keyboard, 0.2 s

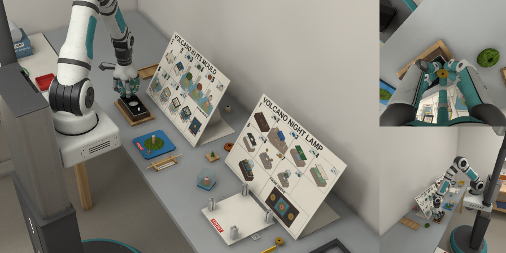R -255 1272 1753, 0 100 0, 87 0 50, 20, tips 0 -18 147, 17 -6 146, 10 14 147, -10 14 147, -16 -5 147. Base. Camera 2196, 0 64 77, 100 0 0

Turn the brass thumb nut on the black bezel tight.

> e23 x15
